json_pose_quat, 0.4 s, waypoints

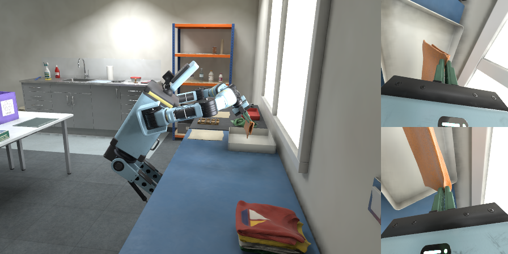R 687 -104 203, 58 -7 -81, 80 -11 59, 4. L 716 120 201, 58 -8 -81, 80 -10 59, 4. Base. Camera 239 -1915 662, 3 96 -27, 100 -3 2
{"right": {"position": [0.687, -0.104, 0.203], "rotation": [0.231, 0.715, 0.627, 0.204], "gripper": 0.004}, "left": {"position": [0.716, 0.120, 0.201], "rotation": [0.233, 0.712, 0.630, 0.203], "gripper": 0.004}, "base": [0.000, 0.000, 0.000]}

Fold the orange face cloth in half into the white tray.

{"right": {"position": [0.747, -0.110, 0.196], "rotation": [0.278, 0.709, 0.604, 0.235], "gripper": 0.000}, "left": {"position": [0.783, 0.117, 0.194], "rotation": [0.277, 0.706, 0.606, 0.240], "gripper": 0.000}}
